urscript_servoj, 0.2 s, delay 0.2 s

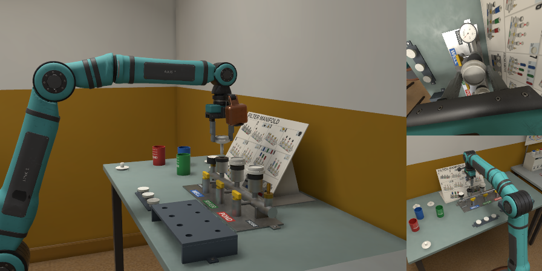R joints -5 13 80 0 87 88, 789 64 194, 0 0 -100, 99 13 0, 57. Camera 380 -1315 439, 24 96 -16, 97 -24 0
servoj([-0.0874, 0.2250, 1.3955, -0.0019, 1.5183, 1.5326])
rq_move(124)

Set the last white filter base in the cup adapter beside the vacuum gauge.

servoj([-0.0896, 0.2278, 1.4065, 0.0007, 1.5019, 1.5351])
rq_move(137)
